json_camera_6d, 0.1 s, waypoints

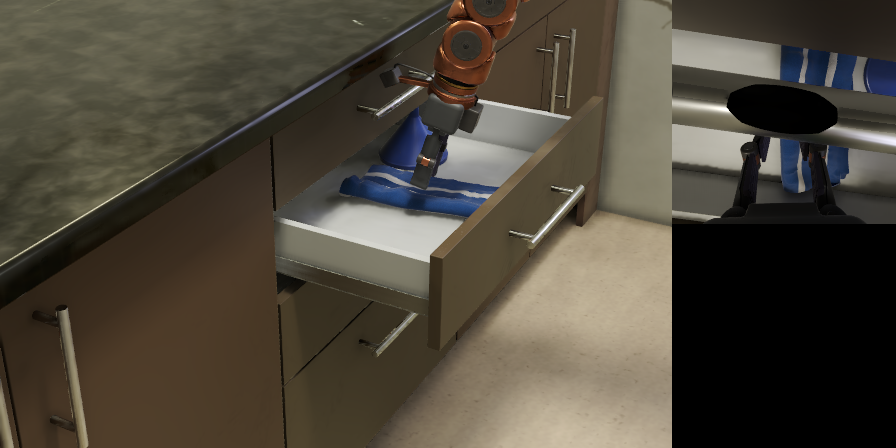R 132 -77 1646, -24 81 54, 35 -45 82, 35. Camera 779, -2 -88 -47
{"arm": {"position": [0.132, -0.077, 1.646], "rotation": [-0.907, -0.385, 0.173, 0.347, -0.446, 0.825], "gripper": 0.035}}

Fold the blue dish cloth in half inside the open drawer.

{"arm": {"position": [0.129, -0.071, 1.648], "rotation": [-0.906, -0.385, 0.173, 0.347, -0.446, 0.825], "gripper": 0.035}}
